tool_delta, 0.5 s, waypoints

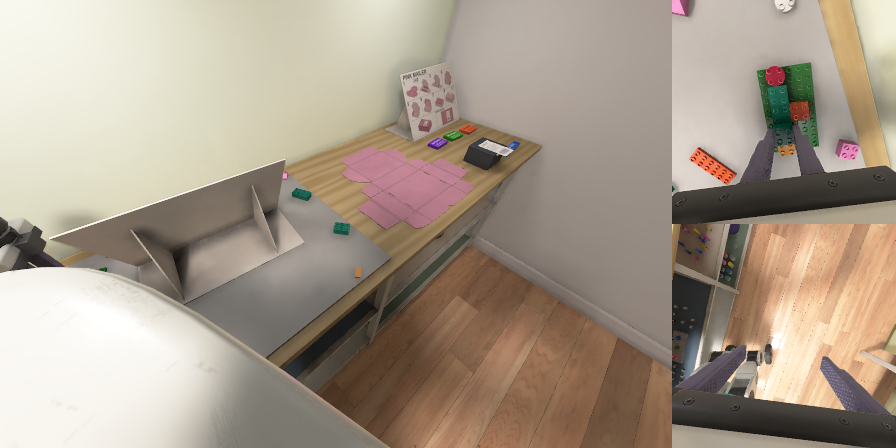R 443 256 -35, 0 100 0, 77 0 -63, 128. L -644 509 288, 0 100 0, -46 0 89, 31. Base. Head 30 46. Camera 563, 0 72 70, 100 0 0

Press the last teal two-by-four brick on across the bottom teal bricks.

R500500500 L500500495500500500513 B500500500 E499500
